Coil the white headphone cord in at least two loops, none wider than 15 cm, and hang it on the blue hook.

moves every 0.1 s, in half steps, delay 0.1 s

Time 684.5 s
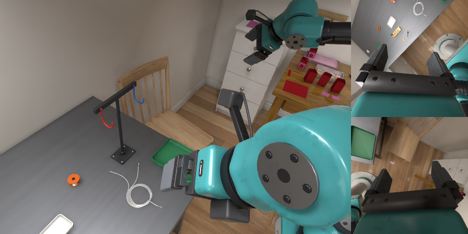C544 R575599442458579543511457590094 L516583295466586537594535503094

hold
R493504498500498500500
R482510494497496500500
R462522487494490499500
R441536477493484498500
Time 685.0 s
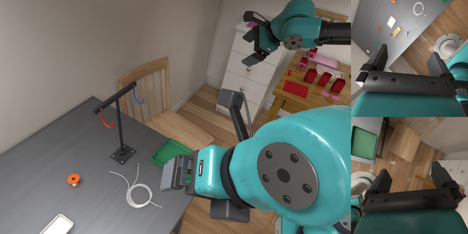C544 R570602440456580540508459591094 L516583295466586537594535503094

R427548469490480497500
R419552462488478497500
R415554457488476497500
R414556453489476499500
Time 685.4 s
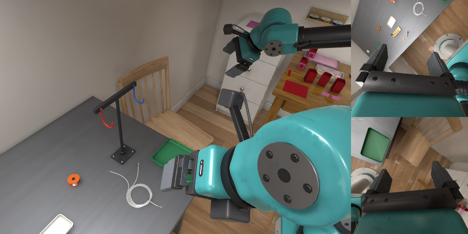C544 R555612434453584528494465594094 L516583295466586537594535503094

R419556449489478499500
R422556447489478499500
R425556444489478499500
R426558441489478499500
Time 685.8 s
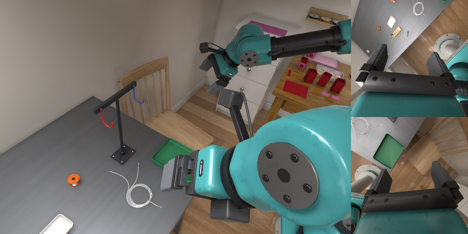C544 R538624423451586513477473594094 L516583295466586537594535503094

R430558440489480499500
R433558438489480499500
R436558436490480500500
R438560431490480500492
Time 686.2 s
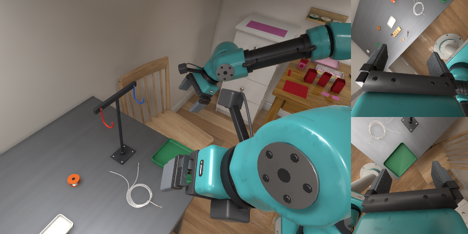C544 R520639407451587496461482590094 L516583295466586537594535503094

R443560431490482500500
R443562431490482500486
R447562427490484500500
R450564427492484499493
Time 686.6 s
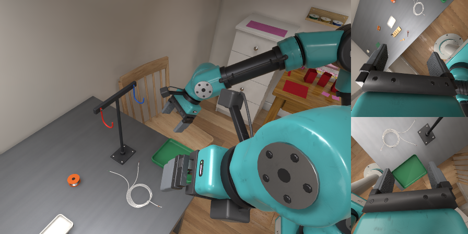C544 R509651394453587485450488586080 L516583295466586537594535503094

R455564426492484499500
R457568427492484499493
R461568424493486501500
R465572423493486501491
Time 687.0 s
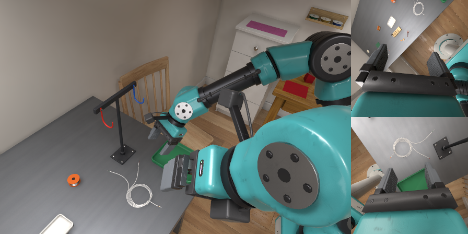C544 R498668375456586473439494579066 L516583295466586537594535503094

R469572425492486499500
R471576428492488499493
R478578433494490499500
R482582432494490499500
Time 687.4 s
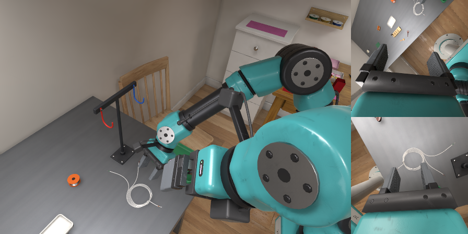C544 R492685359460584465432498573050 L516583295466586537594535503094

R485582443497492500500
R492580458497494500500
R498566471
R500546487
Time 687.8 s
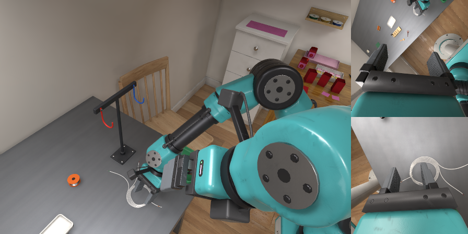C544 R490702349462584461429500570050 L516583295466586537594535503094

R502524496
hold
R500502500
hold
R500500500502500499497
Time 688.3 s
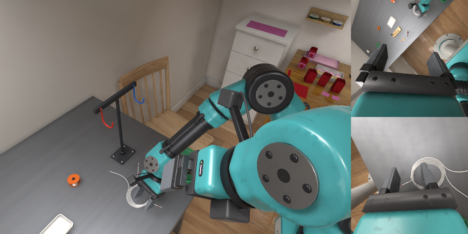C544 R490705349461584461429500570050 L516583295466586537594535503094

R500502500
R501504502500500500497
R500508503
R500510503500500500497
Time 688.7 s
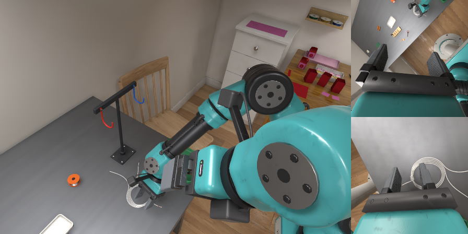C544 R490705349462584461429500570044 L516583295466586537594535503094

R501510502
R501510502500500500497
R501510502
R500510503500500500497
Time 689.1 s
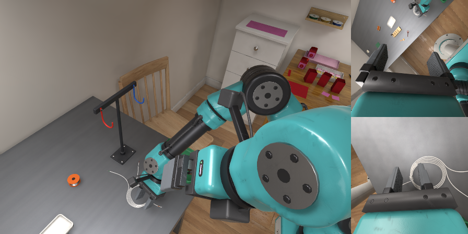C544 R490708349462584461429500570038 L516583295466586537594535503094

R500510500
R500510500
R500510500
R500512500
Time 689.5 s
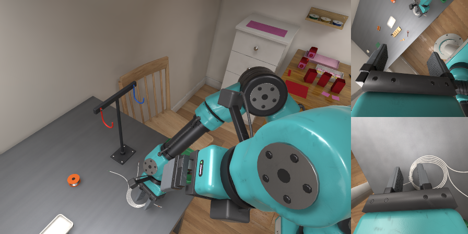C544 R490710350462584461429500570035 L516583295466586537594535503094

R500512500
R500510500
R500510500
R500510500
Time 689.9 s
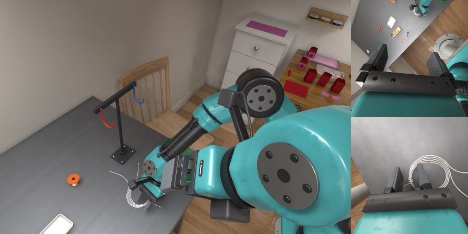C544 R490712349462584461429500570035 L516583295466586537594535503094

R500500500
hold
hold
hold
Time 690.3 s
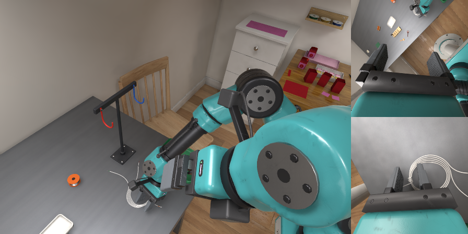C544 R490713349462584461429500570035 L516583295466586537594535503094

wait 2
R500500500500500500497
hold
R500500500500500500497
hold
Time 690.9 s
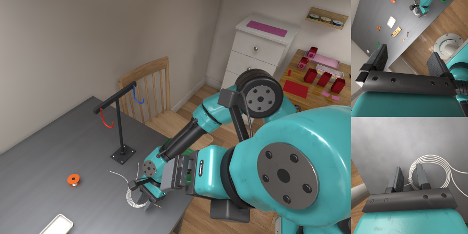C544 R490713349462584461429500570030 L516583295466586537594535503094

R500500500500500500497
hold
R500500500500500500497
hold
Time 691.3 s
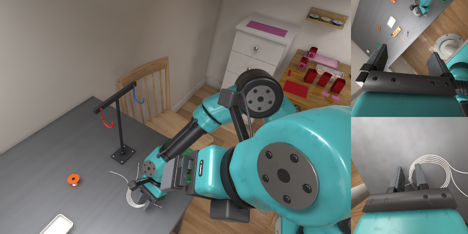C544 R490713349462584461429500570024 L516583295466586537594535503094

R498500501500500500497
hold
R500500500500500500497
hold
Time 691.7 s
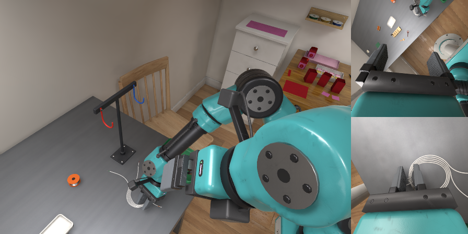C544 R490713350462584461429500570018 L516583295466586537594535503094

R500500500500500500497
hold
R500500500500500500497
hold
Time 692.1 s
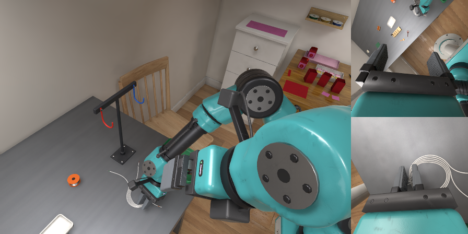C544 R490713350462584461429500570012 L516583295466586537594535503094

R500500500500500500497
hold
R500500500500500500497
hold
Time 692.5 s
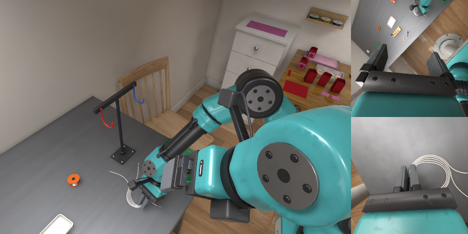C544 R490713349462584461429500570004 L516583295466586537594535503094

hold
hold
R500492500
R498482501500500500507
R498464504
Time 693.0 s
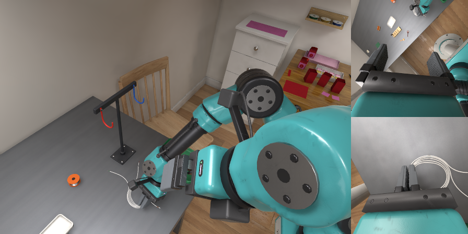C544 R490712350462584461429500570004 L516583295466586537594535503094

R497450505
R497440505
R496434508
R496422511
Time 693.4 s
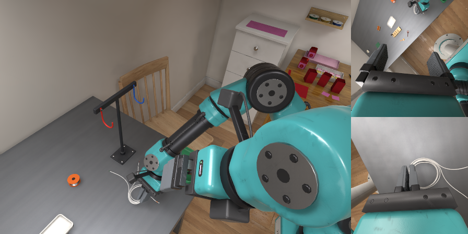C544 R489702351462584461429500570005 L516583295466586537594535503094

R497412512
R496406514
R494404515498498501500
R496402518
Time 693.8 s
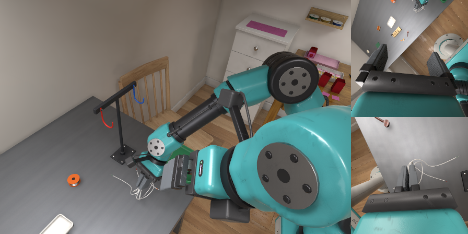C544 R489683353462584461429500570005 L516583295466586537594535503094

R499406524
R499408534
R501416543
R504422553
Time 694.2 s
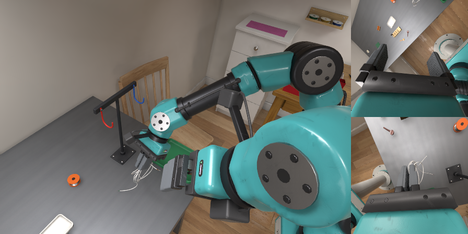C544 R488662359462584461428500570005 L516583295466586537594535503094

R504434560
R506442569
R509450572
R511460578
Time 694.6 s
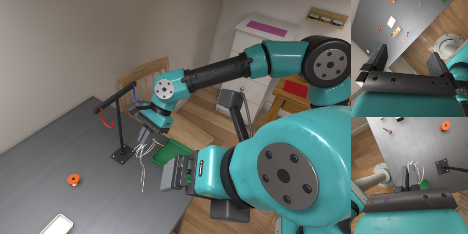C544 R489647372462584461428500570005 L516583295466586537594535503094

R510466581
R509468582501498502500
R510470581
R510474571500500500500
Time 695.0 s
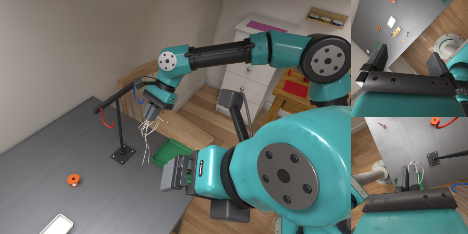C544 R492638390462583460428500569004 L516583295466586537594535503094

R507478558
R504486540
R503492523
R502496509
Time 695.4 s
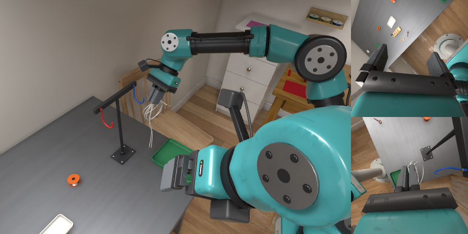C544 R494633403462583460428500569004 L516583295466586537594535503094

hold
hold
hold
hold
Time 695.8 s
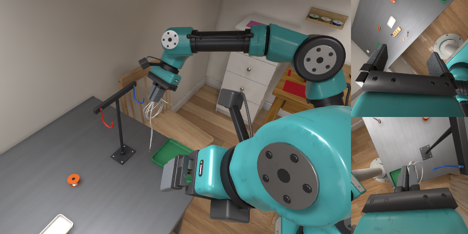C544 R494633404462583460428500569004 L516583295466586537594535503094

R498500501
R491502507
R483502514498498501500
R475504520
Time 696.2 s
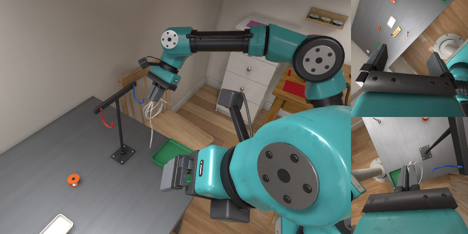C544 R492633405462583460428500569004 L516583295466586537594535503094

R470502524497498502500
R467504523
R467504526500498503500
R467504526500498503500
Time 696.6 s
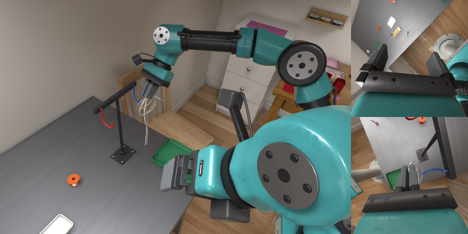C544 R487634410461582458427500568004 L516583295466586537594535503094

R467504526497498502500
R469504525497498502500
R471504525495498504500
R486504524490500510500
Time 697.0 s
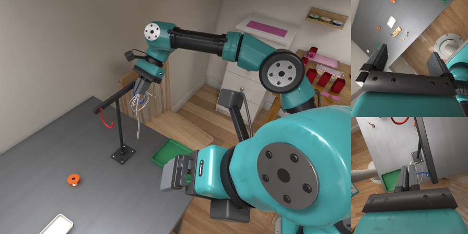C544 R479635416461581456426500567004 L516583295466586537594535503094

R503504520484500515500
R515504522481500518500
R517508525478500520500
R517512522478500520500
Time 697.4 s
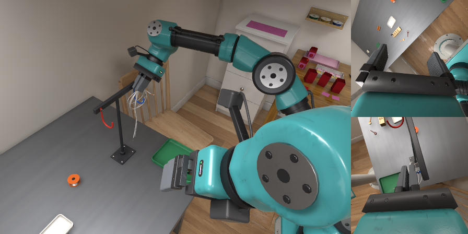C544 R480636421452570447426500567004 L516583295466586537594535503094

R512518516480500516500
R507524509484500512500
R503528508487500510500
R502530506489500509500
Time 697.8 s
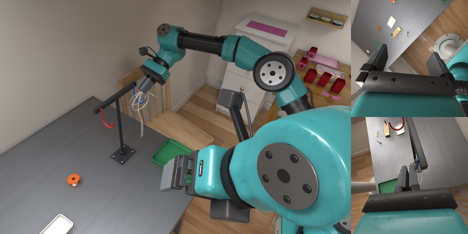C544 R482641424444556438426500567004 L516583295466586537594535503094

R504530505490500510500
R504526505492500509500
R502520503494500505500
R500510500
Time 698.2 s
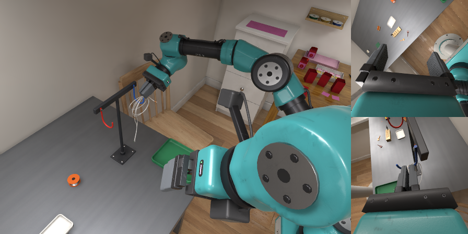C544 R483647425441548435426500567004 L516583295466586537594535503094

hold
hold
hold
R500500500500500500518
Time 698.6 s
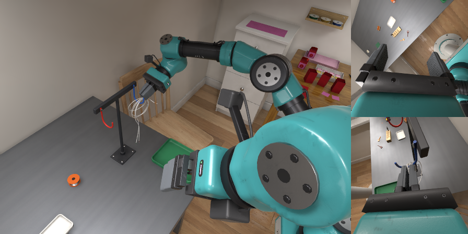C544 R483647425441547434426500567004 L516583295466586537594535503094

hold
hold
hold
hold
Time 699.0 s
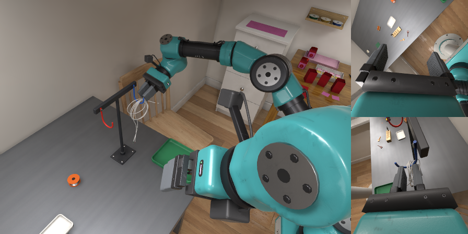C544 R483647425441547434426500567022 L516583295466586537594535503094

hold
R502498503
R510492510
R518486516
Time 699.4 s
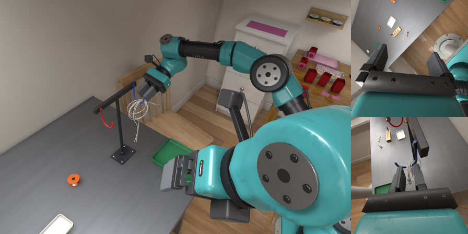C544 R483647425441547434426500567022 L516583295466586537594535503094

R527482522
R539480523500498500526
R549478520
R556476517500500500540
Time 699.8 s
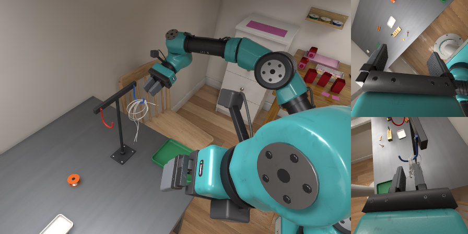C544 R490643430441547434425500566030 L516583295466586537594535503094

R564476510500500500540
R562478505500500500540
R547486504500500500540
R527494502500500500532
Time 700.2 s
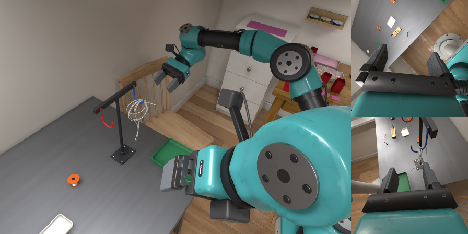C544 R502638432441547434426500567062 L516583295466586537594535503094

hold
R502498499
hold
R500500500
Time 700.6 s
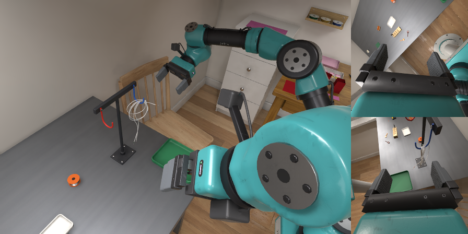C544 R506638432441547434426500567094 L516583295466586537594535503094

hold
hold
hold
hold
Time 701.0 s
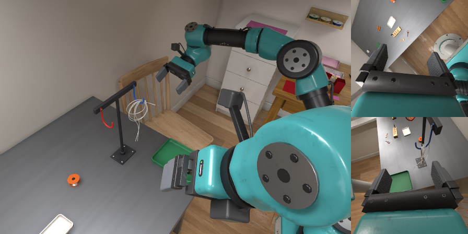C544 R506638432441547434426500567094 L516583295466586537594535503094

hold
hold
hold
hold
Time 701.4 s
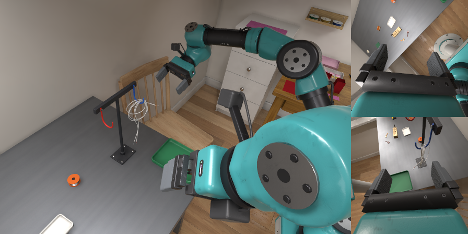C544 R506638432441547434426500567094 L516583295466586537594535503094

hold
hold
hold
hold
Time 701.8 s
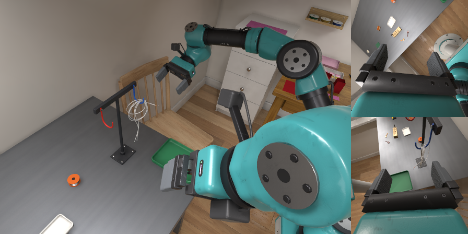C544 R506638432441547434426500567094 L516583295466586537594535503094

hold
hold
hold
hold
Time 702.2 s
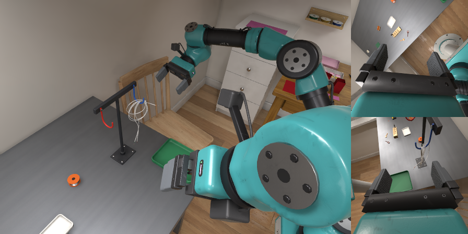C544 R506638432441547434426500567094 L516583295466586537594535503094

hold
hold
hold
hold
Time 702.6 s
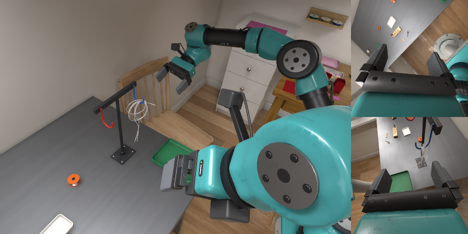C544 R506638432441547434426500567094 L516583295466586537594535503094

done
